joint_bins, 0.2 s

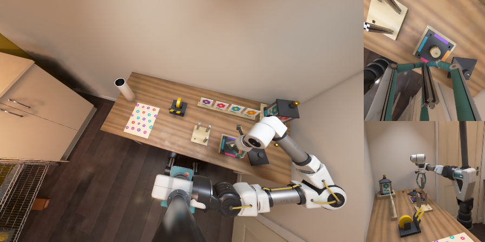R joints 118 78 -85 133 -70 108 -27, 314 -281 990, -1 -3 -100, -10 -99 3, 12, tips 0 -10 198, 11 7 199, -13 7 199. Torso joints 249. Base. Camera 146 1 1746, 35 7 -93, 19 -98 -1

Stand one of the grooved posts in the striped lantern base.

119 158 127 129 111 128 96 0 128 128 128 128 128 128 128 128 128 128 128 128 128
